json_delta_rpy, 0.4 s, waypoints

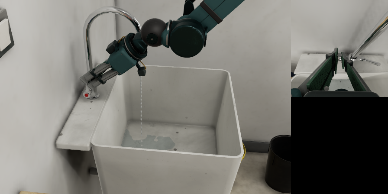R 1071 -106 432, 74 -12 -66, -5 -99 12, 13. Camera 756 856 1018, 10 -83 -55, -99 -13 0

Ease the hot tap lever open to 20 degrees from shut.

{"arm": {"position": {"x": -10.5, "y": -1.6, "z": -2.9}, "rotation": {"roll": 0.0, "pitch": -4.7, "yaw": 0.1}, "grip": 0.00}}
